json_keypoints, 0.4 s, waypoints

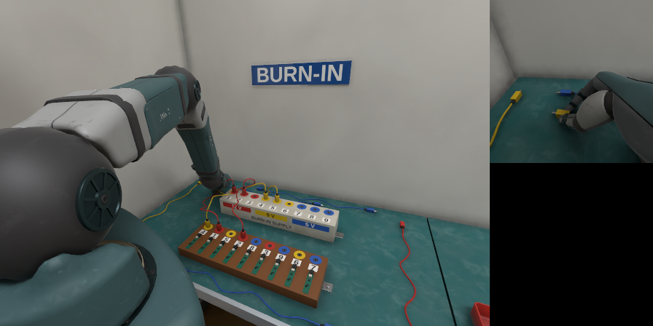R 589 491 15, 1 64 -77, 100 0 1, 0, tips 16 36 124, 16 58 126, 7 44 69. Base. Camera 62 -236 508, 64 66 -39, 70 -71 -6
{"arm": {"points": [588.4, 414.4, 107.7, 579.3, 490.8, 15.1, 599.3, 490.8, 15.3], "thumb": [15.8, 36.3, 124.5], "index": [15.7, 57.9, 125.6], "middle": [6.6, 43.8, 69.4]}, "base": [0.0, 0.0, 0.000]}

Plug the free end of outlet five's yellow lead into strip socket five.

{"arm": {"points": [597.9, 438.6, 143.1, 580.8, 490.5, 35.8, 600.5, 493.9, 36.1], "thumb": [15.7, 43.3, 122.5], "index": [16.8, 51.0, 123.7], "middle": [6.6, 43.9, 64.6]}}
